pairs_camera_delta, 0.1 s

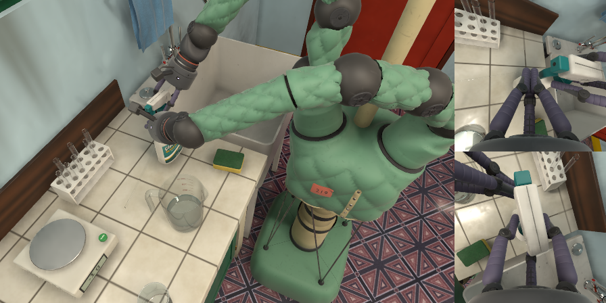R -193 -129 928, -53 73 42, -85 -47 -25, 42. L -219 -74 898, -57 -12 82, 7 -99 -10, 2. Camera 865, 1 -62 -78

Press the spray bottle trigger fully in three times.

R: position x=+0 y=+1 z=+0 rotation rx=-0.5 ry=+0.0 rz=-0.2 grip=-9 | L: position x=+10 y=-15 z=+11 grip=-2
